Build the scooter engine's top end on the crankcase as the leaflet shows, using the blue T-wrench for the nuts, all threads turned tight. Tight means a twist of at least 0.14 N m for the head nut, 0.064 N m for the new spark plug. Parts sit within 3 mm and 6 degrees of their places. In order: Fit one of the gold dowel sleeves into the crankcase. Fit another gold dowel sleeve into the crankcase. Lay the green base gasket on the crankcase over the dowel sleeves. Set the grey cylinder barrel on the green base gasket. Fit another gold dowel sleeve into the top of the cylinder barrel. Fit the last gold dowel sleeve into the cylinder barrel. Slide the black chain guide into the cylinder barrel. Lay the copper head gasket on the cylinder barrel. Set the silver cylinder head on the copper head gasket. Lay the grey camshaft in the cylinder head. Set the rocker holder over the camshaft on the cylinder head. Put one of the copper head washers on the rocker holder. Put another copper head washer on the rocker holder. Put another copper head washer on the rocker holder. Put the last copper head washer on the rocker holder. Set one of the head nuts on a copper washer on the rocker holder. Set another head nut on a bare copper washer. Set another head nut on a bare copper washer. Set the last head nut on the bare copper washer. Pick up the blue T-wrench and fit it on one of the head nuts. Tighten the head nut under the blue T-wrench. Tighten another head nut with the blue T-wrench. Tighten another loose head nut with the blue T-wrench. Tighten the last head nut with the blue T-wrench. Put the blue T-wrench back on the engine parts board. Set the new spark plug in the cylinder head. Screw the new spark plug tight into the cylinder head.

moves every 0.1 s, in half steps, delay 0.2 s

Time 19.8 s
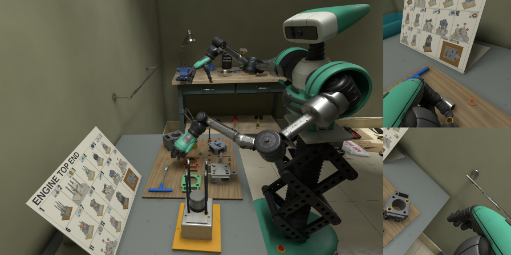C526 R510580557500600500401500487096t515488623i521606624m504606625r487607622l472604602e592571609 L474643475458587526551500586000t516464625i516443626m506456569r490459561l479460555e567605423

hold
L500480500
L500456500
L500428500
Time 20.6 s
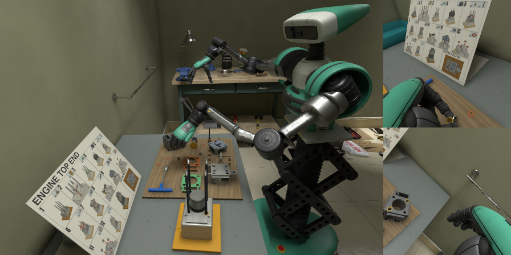C526 R510580557500600500401500487096t515488623i521606624m504606625r487607622l472604602e592571609 L474624474457587526551500586000t516464625i516443626m506456569r490459561l479460555e564601422

L499392496e476456504
L505396485e481460495
L512404467500502500500e488466480
L523436439e505486452
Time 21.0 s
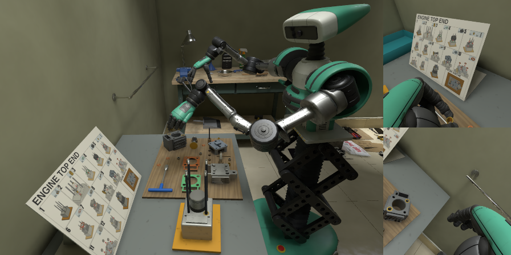C526 R510580557500600500401500487096t515488623i521606624m504606625r487607622l472604602e592571609 L474600473457587526551500586000t516464625i516443626m506456569r490459561l479460555e559591422

L530468413500502498500e521502429
L536490400500502498500e535512416
L537496395500502498500e545512414
L537498397500504498500e549508417
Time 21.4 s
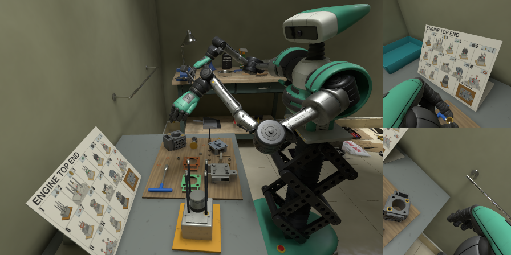C526 R510581557500600500401500487096t515488623i521606624m504606625r487607622l472604602e592571609 L479591459458587526552500585000t516464625i516443626m506456569r490459561l479460555e561590413

L540498399e556504418
L540500399499502496500e560500421
L537498397e565492425
L537498397500502498500
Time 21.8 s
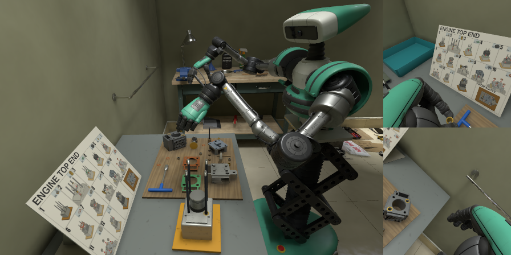C526 R510580557500600500401500487096t515488623i521606624m504606625r487607622l472604602e592571609 L489591434459587527554499584000t516464625i516443626m506456569r490459561l479460555e575592390

L537496397500502498500
L537498397500502498500
L538498399500502498500
L538498401500502498500
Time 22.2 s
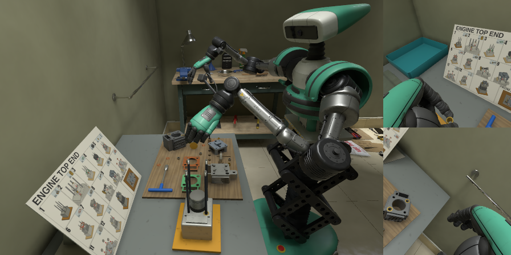C526 R510580556500600500401500487096t515488623i521606624m504606625r487607622l472604602e592571609 L496590415460588527555499583000t516464625i516443626m506456569r490459561l479460555e587589378

L536496402500502498500
L531494415500504498500e575456467
L527494428500504498500e551508490
L524498432
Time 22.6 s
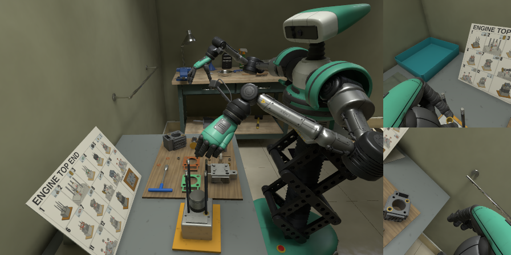C526 R510580556500600500401500487096t515488623i521606624m504606625r487607622l472604602e592571609 L504590393462588528557499582000t516464625i516443626m506456569r490459561l479460555e607579366

L521500441500500498500
L516498456
L508500478
hold
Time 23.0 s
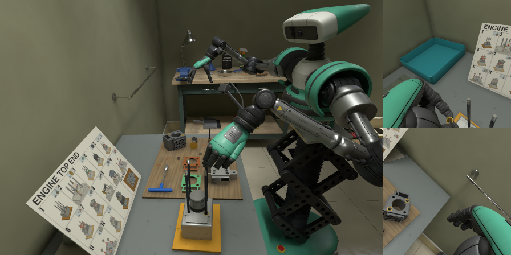C526 R510580557500600500401500487096t515488623i521606624m504606625r487607622l472604602e592571609 L509590379463589529558498581000t516464625i516443626m506456569r490459561l479460555e616585366

hold
hold
hold
L491504508501500504500
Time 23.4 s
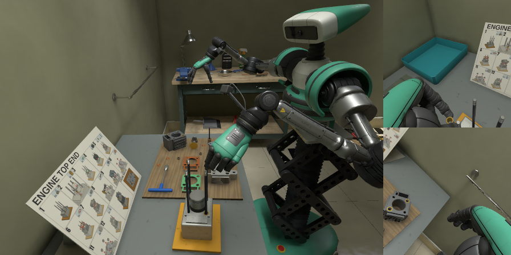C526 R510580557500600500401500487096t515488623i521606624m504606625r487607622l472604602e592571609 L510590378463589528558498581000t516464625i516443626m506456569r490459561l479460555e616586366

L485510515503500506500
L488508512
L494502503500500502500
L498502498
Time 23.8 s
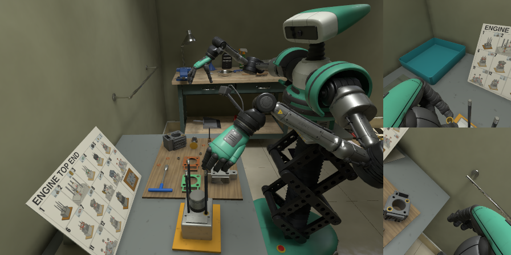C526 R510580557500600500401500487096t515488623i521606624m504606625r487607622l472604602e592571609 L507591380461587529558499581000t516464625i516443626m506456569r490459561l479460555e616586366

L500506498
L500506498
L500506498
hold
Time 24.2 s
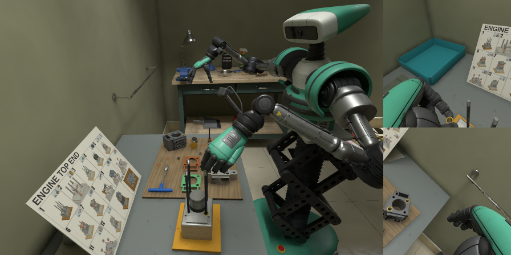C526 R510580556500600500401500487096t515488623i521606624m504606625r487607622l472604602e592571609 L507592380461587529558499581000t516464625i516443626m506456569r490459561l479460555e616586366

hold
L500500500
L500504500
L500506502
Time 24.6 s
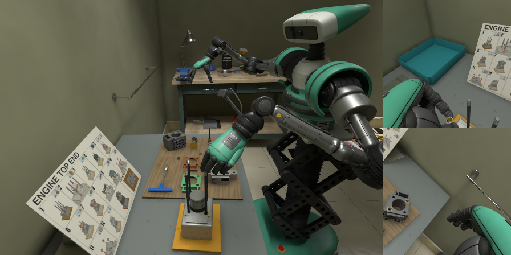C526 R510580557500600500401500487096t515488623i521606624m504606625r487607622l472604602e592571609 L507593380461587529558499581000t516464625i516443626m506456569r490459561l479460555e616587367

L500510502
L500522500
L502536500
L502546502e516520507
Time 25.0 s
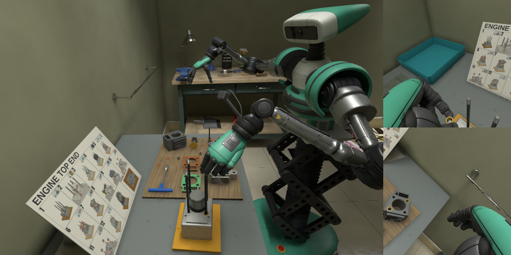C526 R510580557500600500401500487096t515488623i521606624m504606625r487607622l472604602e592571609 L507595380461587529558499581000t516464625i516443626m506456569r490459561l479460555e616587367

L500550502
L502552500
L502554500
L502554500
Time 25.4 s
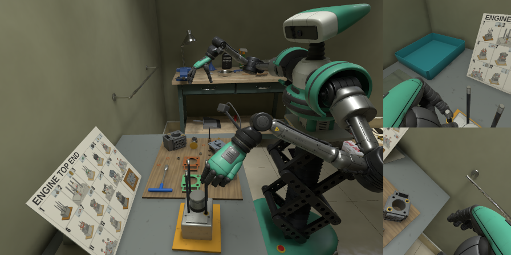C526 R510580556500600500401500487096t515488623i521606624m504606625r487607622l472604602e592571609 L507606380461587529558499581000t516464625i516442626m506456569r490459561l479460555e620593369

L502554502
L502554502
L502554500e512514508
L502554500e511512506
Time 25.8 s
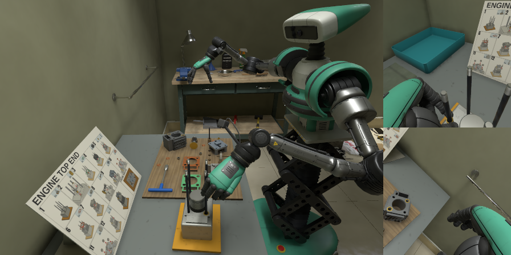C526 R510581557500600500401500487096t515488623i521606624m504606625r487607622l472604602e592571609 L507618380461587529558499581000t516464625i516442626m506456569r490459561l479460555e622598371

L502552500
L502544500
L502532502
L502522500
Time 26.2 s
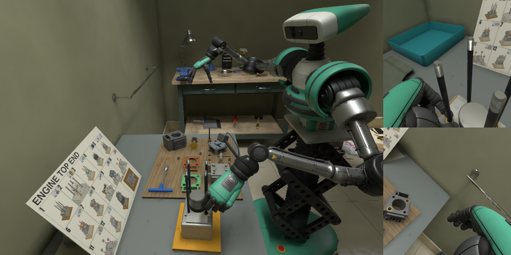C526 R510581557500600500401500487096t515488623i521606624m504606625r487607622l472604602e592571609 L507629380461587529558499581000t516464625i516442626m506456569r490459561l479460555e624601373

L502518500
L500516502
L500514500
L502508500
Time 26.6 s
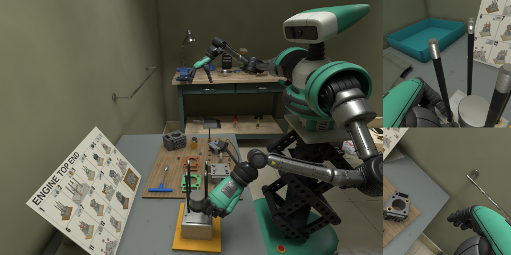C526 R510580557500600500401500487096t515488623i521606624m504606625r487607622l472604602e592571609 L507633380461587529558499581000t516464625i516442626m506456569r490459561l479460555e625602374

Lt500496499i501506499
Lt500499500i500502500
Lt500501500i500500499
Lt500501500i500499499
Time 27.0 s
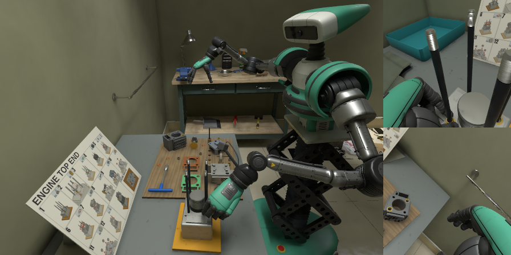C526 R510580557500600500401500487096t515488623i521606624m504606625r487607622l472604602e592571609 L507634380461587529558499581000t516464625i516441627m506456569r490459561l479460555e625603374

L500500500t500502500i500498500
Lt500503500i500498500
Lt500505500i499495500m500500501r500500501l500500501
Lt499506499i499494499m500500502r500500502l500500502
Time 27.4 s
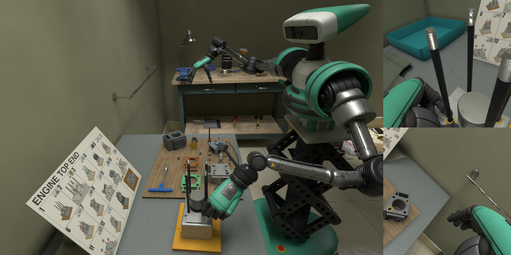C526 R510580557500600500401500487096t515488623i521606624m504606625r487607622l472604602e592571609 L507634380461587529558499581004t516466625i516439626m506456569r490459561l479460555e625603374

Li499496499m500500502r500501503
Lm500500502r500500502l500500502
Lm500500502r500500502l500500502
Lm500500502r500500502
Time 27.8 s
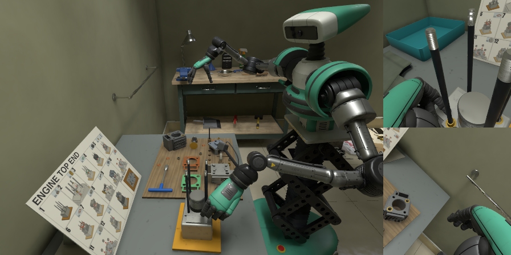C526 R510580557500600500401500487096t515488623i521606624m504606625r487607622l472604602e592571609 L507634380461587529558499581012t515472624i515434625m506456571r490460564l478460557e625603374

Lm500500502
Li500501500l500501501
Lm500500501
hold
Ll501500500
hold
Ri499500500m500493500r500498500
Ri497500500m500467494r500480501l501492504
Ri495500500m501445473r501448487l503463506
Rm502451457r502439457l507439486
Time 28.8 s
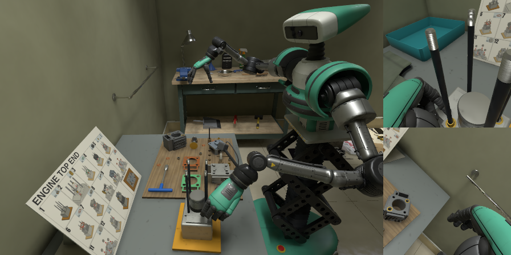C526 R510580557500600500401500487096t515488623i520606624m504601625r488605622l472604602e592571609 L507634380461587529558499581012t515472624i515435625m507456574r490460566l479461559e625603374

Ri497500500m502475462r502461448l506449460
Rm501493480r502488463l504476457
Rm500498493r501499489l500497472
Rm500499495r500500498l500500492
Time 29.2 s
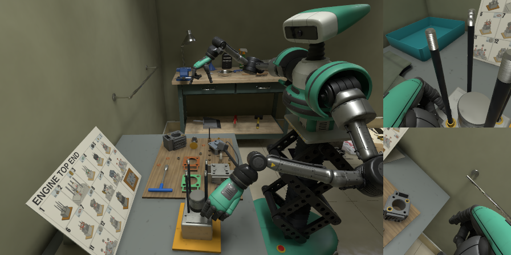C526 R510580557500600500401500487072t515488623i515605624m506545581r490540575l479539578e592571609 L507634380461587529558499581012t515472624i515435625m507456574r491460566l479461559e625603374

Rr500501497l500501496
Le499522516
Rr500500498l500500498 Le499548537
Le495558548
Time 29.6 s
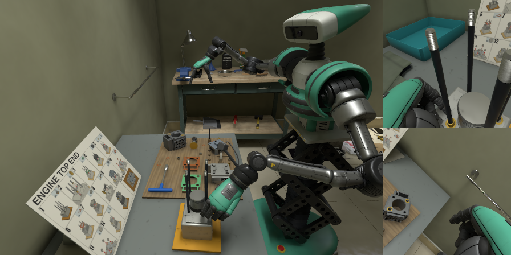C526 R510580557500600500401500487071t515488623i515605624m506543575r490540567l479539561e592571609 L507634380461587529558499581012t515472624i515435625m507456574r491460566l479461559e625604375

L500498502e491556551
L498498500e488552553
Le486546554
hold
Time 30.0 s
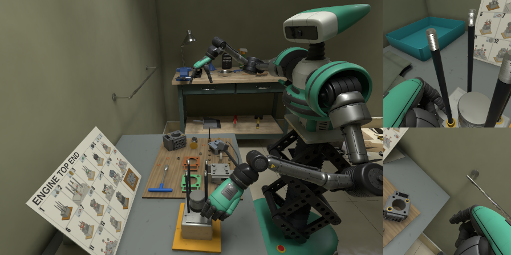C526 R510581557500600500401500487071t515488623i515605624m506543575r490540566l478539560e592571609 L507634380461587529558499581012t515472624i515435625m507456574r491460566l479461559e624613383

L500500502500500500500
L500498500
hold
hold
R502516512496500501500t500502501i500498501 L513490491
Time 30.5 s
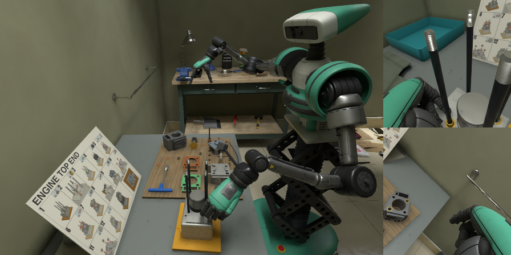C526 R510580556500600500401500487071t515488623i515605624m506543575r490540566l478539560e592571609 L507634380461587529558499581012t515472624i515435625m507456574r491460566l479461559e622619390

R505534526492502500500t500505502i500491503r500500499 L523478483
R508556541487504498500t500518504i500477504m500500497r500500498l501501498 L528464485500500502500
R510572553484504499500t500504500i500499500m500501500r500501500l501500500 L524450485
R511582559480504500500t500502499i500502498m500500501r500500501l500500501 L516428489
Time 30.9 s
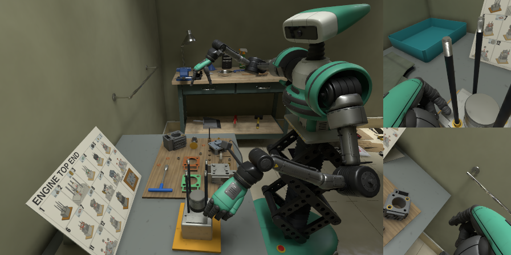C526 R511588561501600495401500488058t515495625i515593627m506543574r490540565l479539559e599572612 L511630377460587529558499581012t515472624i515435625m507456574r491460566l479461559e625618389

R512586561480506500500t500500498i500503497r500500501 L509408494
R510586563480506500500t500508499 L505398495
R510586563480506500500t500512500i500492499 L505396495
R510586561480506500500t500513500i500489500 L505396495
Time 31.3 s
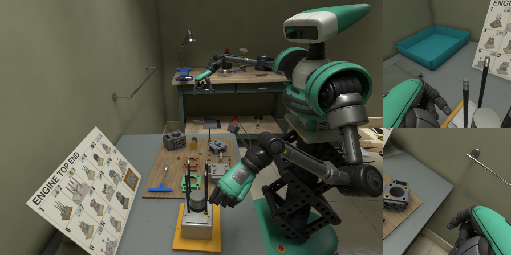C526 R513606574501598480400499492051t515501624i515590625m506543575r490540566l478539560e616568617 L514612376460587529558499582012t515472624i515435625m507456574r491460566l479461559e621614384

R510588561480506500500m500500499r500500499l501500499 L506396499500502498500
R510588563480506500500t500501500i500499500r499500500l501500500 L503410516495512497500
R510588563480506500500t500503500i500496500r499500500 L498432535491522496500
R512586563480506500500t500509500i500491500r500500501 L493460548487528494500
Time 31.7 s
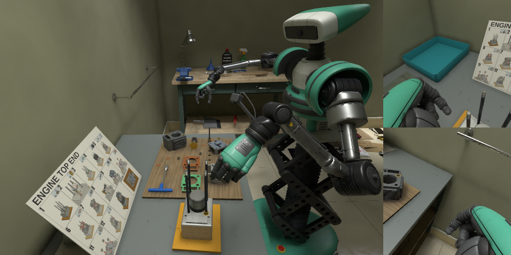C526 R515623585501594467400499495034t515513624i515580625m506543574r490540566l479539559e621565618 L515592375461587529559499581012t515472624i515435625m507456574r491460566l479461559e614608379

R511580557482504499500t500511500i500488500m500500501 L490482555487532494500
R508564543485504499500t500511500i500489500 L491492559487534494500
R506544529490502500500t500509500i500495500 L491494559487534496500
R503522516t500502500i500496500r500500499 L490494557487534496500
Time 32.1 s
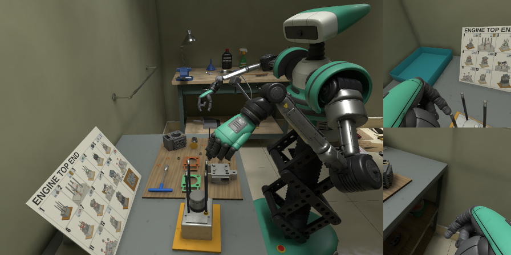C526 R518640597500588453400500499021t515521624i515571626m506543574r490540567l479539560e621569618 L513585386471592528575504566012t515472624i515435625m507456574r491460566l479461559e608600374

Rt500503500 L490494557487534494500
Rt500505499i500492498m500500499l500500499 L490492557485532495500e478468490
Rt500501500i500499500m500501500l500500499 L491494559485532497500
Rt499500500l500500501 L491494559487532496500
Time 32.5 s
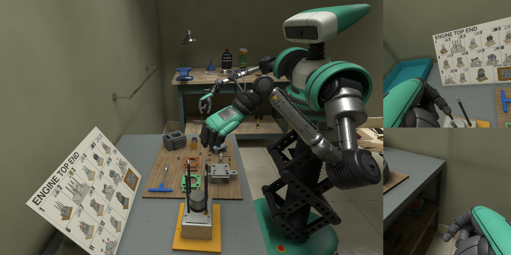C526 R518645600500587450400500500010t515528624i515564625m506543574r490540566l479539559e620572617 L511584401483596522591507542012t515472624i515435625m507456574r491460566l479461559e603592372

Rl500500501 L491494559487534494500
L489492559487534494500
L489492561487532496500
L491494559487532496500
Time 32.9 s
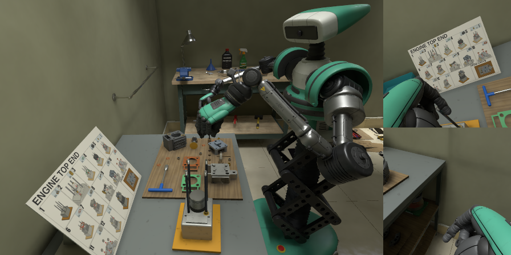C526 R518645600500587450400500500011t515528624i516565626m506544574r490540566l479539560e620572617 L509582413491599515598506517012t515472624i515435625m507456574r491460566l479461559e595588374

L491494559487532494500
L493494558487532494500
L492494554489530496500
L494494542491524498500
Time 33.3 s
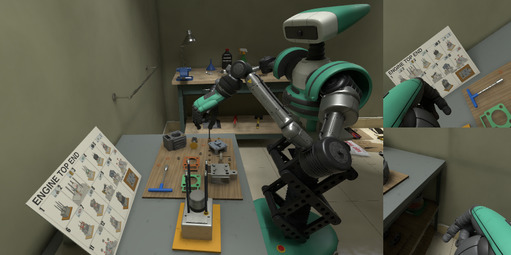C526 R518645600500587450400500500011t515528624i516565626m506544574r490540566l479539560e620572617 L507581426498600505600503493012t515472624i515435625m507456574r491460566l479461559e584587379

L495496529493516497500
L499498516496508499500
hold
hold
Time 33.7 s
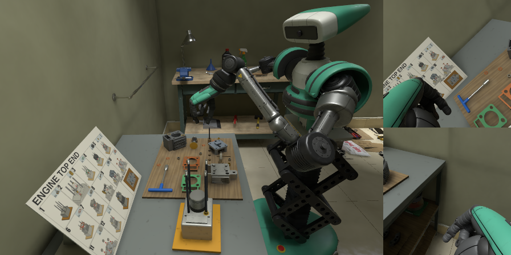C526 R518645600500587450400500500011t515528624i516565626m506544574r490540566l479539560e620572617 L506580433500600500598500480012t515472624i515435625m507456574r491460566l479461559e578586383

hold
B500502500
B498508500
B496517500
B494526499
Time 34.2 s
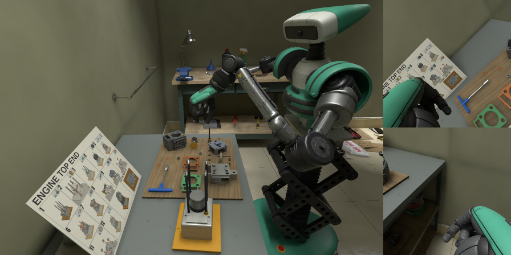C526 R518645599500587450400500500011t515528624i516565626m506544574r490540566l479539560e620572616 L506580433500600500598500480012t515472624i515435625m507456574r491460566l479461559e579586382

B492534499
B491540499
B490546499
B489550499
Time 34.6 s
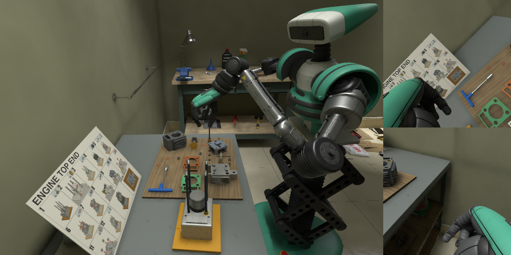C526 R521645587500587450400500500011t515528624i516565626m506544574r490540566l479539560e623572602 L509580420500600500598500479012t515472624i515435625m507456574r491460566l479461559e581586368

B488552499
B488553499
B488553499
B488550499
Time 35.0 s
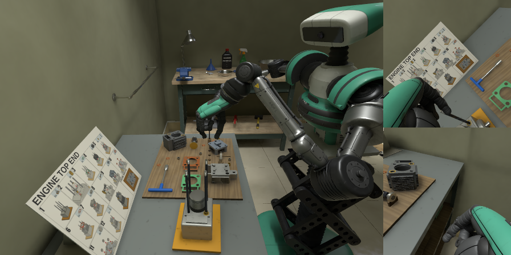C526 R525645568500587450400500500011t515528624i516565626m506544574r490540566l479539560e626572586 L512580401500600500598500479012t515472624i515435625m507456574r491460566l479461559e584586352

B489546499
B491540499
B492534499
B494526500
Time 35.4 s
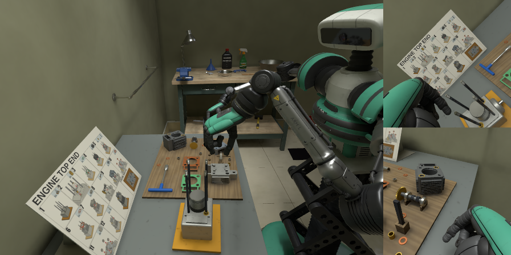C526 R530644544500587451400500501011t515528624i516565626m506544574r490540566l479539560e632572560 L517580377500600500598500479012t515472624i515435625m507456574r491460566l479461559e589586326

B496517500
B498508500
hold
hold
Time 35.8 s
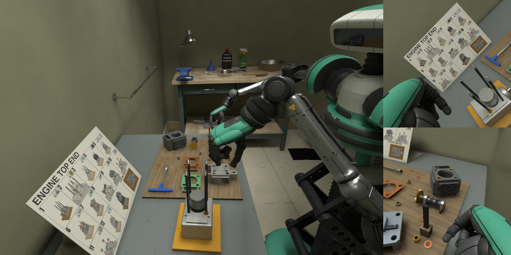C526 R532644534499587451400500501011t515528624i516565626m506544574r490540566l479539560e634572551 L519581367500600500598500479012t515472624i515435625m507456574r491460566l479461559e590586318

hold
hold
hold
hold
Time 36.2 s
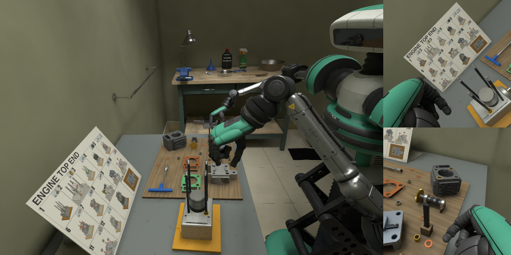C526 R532645535500587450400500501011t515528624i516565626m506544574r490540566l479539560e634572551 L518580368500600500598500479012t515472624i515435625m507456574r491460566l479461559e590586318

hold
R504512491
R510524480
R512532475
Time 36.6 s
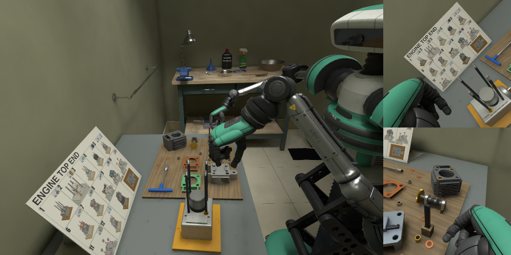C526 R532645535500587450400500501011t515528624i516565626m506544574r490540566l479539560e634572551 L519580368500600500598500479012t515472624i515435625m507456574r491460566l479461559e590586318

R510534480498500498500
R506532487
R503528495
R502522500
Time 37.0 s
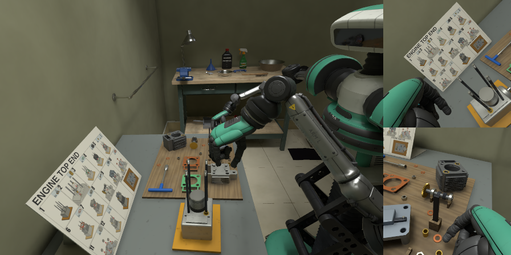C526 R534652530500586449400500500011t515528624i516565626m506544574r490540566l479539560e633575551 L519580368500600500598500479012t515472624i515435625m507456574r491460566l479461559e590586318

R500516500
hold
hold
hold
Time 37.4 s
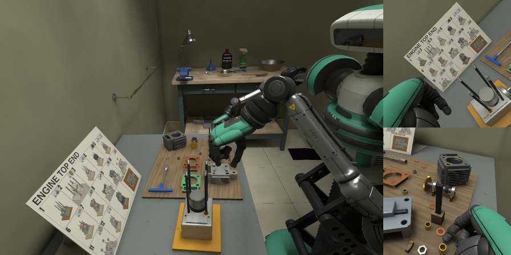C526 R534656530500586449400500501011t515528624i516565626m506544574r490540566l479539560e633577551 L519580368500600500598500479012t515472624i515435625m507456574r491460566l479461559e590586318

Rt500503500i500497500
Rt500505500i500494500
Ri500494500
R500502500t499504500i500494500
Rt499504500i500494500
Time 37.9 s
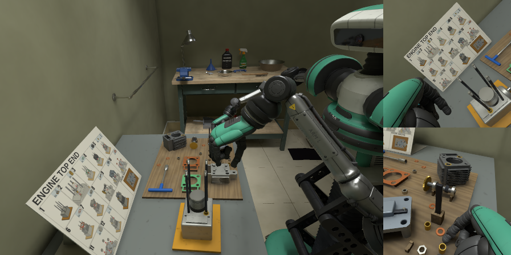C526 R534656530500586449400501501007t516531624i516561626m506544574r490540566l479539560e633577551 L519580368500600500598500479012t515472624i515435625m507456574r491460566l479461559e590586318

Rt499504500i501494500
Rt499501500
Rt500505498i501494497m500499498r500500499l500500499
Rm500500497r500500497l501500497
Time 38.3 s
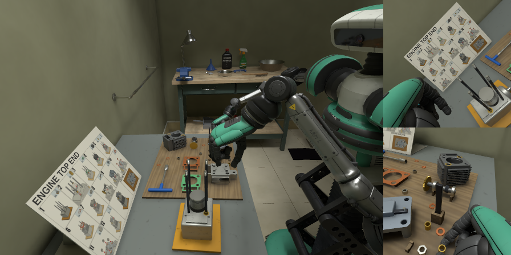C526 R534656530500586449400501501003t516532625i516556627m506544574r490540566l479539560e633577551 L519580368500600500598500479012t515472624i515435625m507456574r491460566l479461559e590586318

Rt500508498i501494498m500500497
Rt499508499m500500497r500500497l501500497
hold
hold
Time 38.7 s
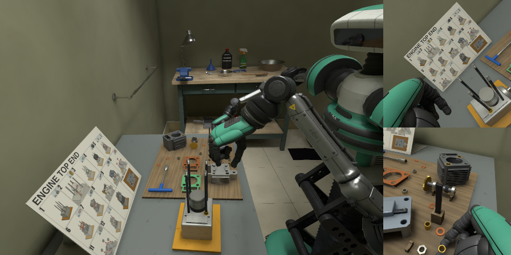C526 R534656530500586449400501501002t516532624i516555625m506544572r490540563l479539557e633577551 L519580368500600500598500479012t515472624i515435625m507456574r491460566l479461559e590586318

Ri501493498m500500498r500501499l500501499
hold
R500496500
R500486500
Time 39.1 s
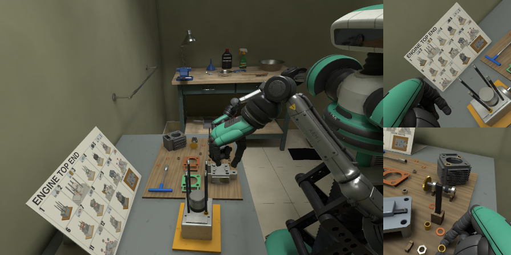C526 R534656530500586449400501501001t516533625i516555626m506544569r490541561l479540555e633577551 L519580368500600500598500479012t515472624i515435625m507456574r491460566l479461559e590586318

R500472500
R500462498
R500460498
R500466500
